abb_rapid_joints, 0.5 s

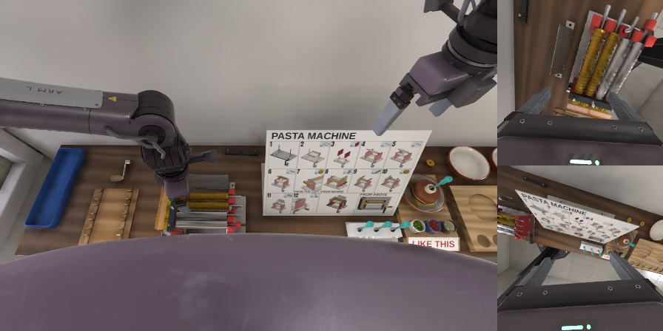R joints 156 58 -136 126 -84 32 126, 377 -278 437, 0 0 -100, 34 -94 0, 110. L joints 92 41 -119 121 -69 -15 89, 352 174 168, 2 7 -100, -98 -21 -4, 110. Torso joints 925. Base. Head 0 63. Camera 118 -1 766, 45 0 -89, 0 -100 0
T_ROB_R: MoveAbsJ [155.9,57.8,-136.4,125.7,-83.7,32.2,126.1], vmax, fine, tool0;
T_ROB_R: g_MoveTo 110.0;
T_ROB_L: MoveAbsJ [91.7,41.4,-119.1,120.7,-68.7,-15.1,89.3], vmax, fine, tool0;
T_ROB_L: g_MoveTo 110.0;
Set_torso [924.9];
Set_base [0.0,0.0,0.0];
Set_head [-0.1,62.9];

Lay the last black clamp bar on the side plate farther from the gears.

T_ROB_R: MoveAbsJ [156.0,57.9,-136.4,125.9,-83.7,32.1,126.1], vmax, fine, tool0;
T_ROB_L: MoveAbsJ [87.8,33.0,-112.5,107.3,-67.7,-12.5,104.9], vmax, fine, tool0;
Set_base [0.0,-0.1,0.0];
